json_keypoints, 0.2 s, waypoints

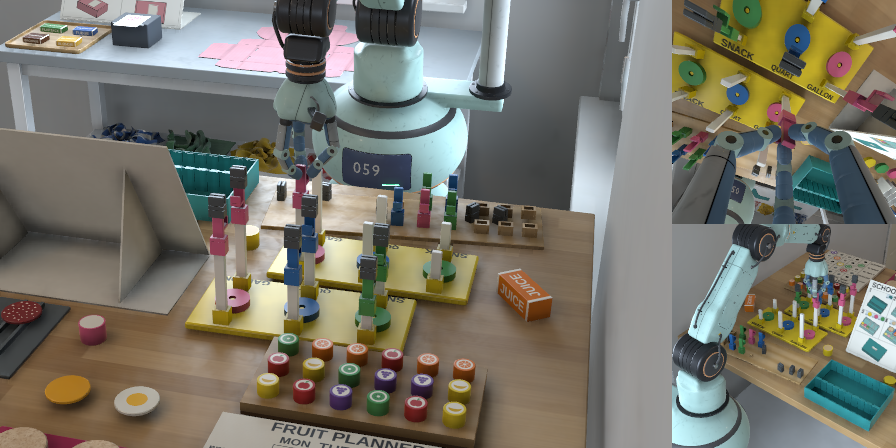R 578 -24 199, -1 -2 -100, -6 -100 2, 12, tips 0 -12 145, 13 7 145, -13 8 146. Base. Camera 1990 338 862, -87 -19 -46, -22 98 1
{"arm": {"points": [578.8, -21.5, 319.5, 578.6, -7.8, 199.2, 576.6, -39.5, 199.8], "thumb": [0.0, -12.3, 145.4], "index": [12.5, 7.3, 145.4], "middle": [-12.6, 7.7, 145.6]}, "base": [0.0, 0.0, 0.000]}

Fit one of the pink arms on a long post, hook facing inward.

{"arm": {"points": [578.9, -21.6, 319.8, 579.4, 1.0, 199.3, 576.2, -48.4, 200.2], "thumb": [0.0, -22.4, 146.0], "index": [19.9, 12.1, 146.0], "middle": [-20.2, 11.9, 145.8]}, "base": [-0.1, 0.1, 0.000]}
